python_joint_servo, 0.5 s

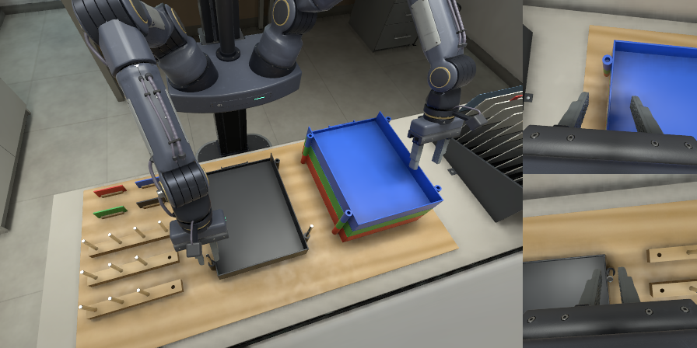R joints -3 54 -5 70 -26 38 16, 672 -203 112, 34 -1 -94, 0 -100 0, 23. L joints 18 34 -1 83 -15 33 -12, 598 392 171, 42 0 -91, 1 -100 0, 60. Torso joints 587. Base. Camera 861 -148 749, -50 17 -85, 28 96 3
right.servo_j([-0.060, 0.943, -0.083, 1.222, -0.453, 0.667, 0.277])
right.gripper.move(0.023)
left.servo_j([0.320, 0.594, -0.018, 1.449, -0.270, 0.584, -0.218])
left.gripper.move(0.060)
torso.move(0.587)
base.move(0.000, 0.000, 0.000)

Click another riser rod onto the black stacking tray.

right.servo_j([-0.066, 0.911, -0.075, 1.219, -0.445, 0.704, 0.267])
right.gripper.move(0.030)
